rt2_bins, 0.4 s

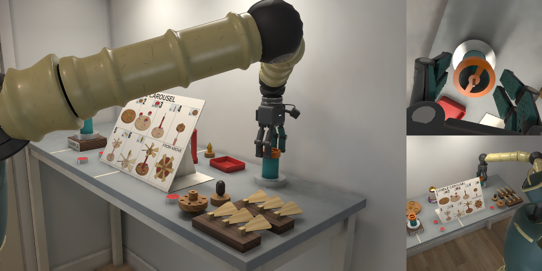R 855 -412 965, 0 -2 -100, -100 9 0, 79. Camera -296 -882 1317, 82 52 -24, 53 -85 0

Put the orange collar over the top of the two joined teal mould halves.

0 128 127 131 128 128 128 72
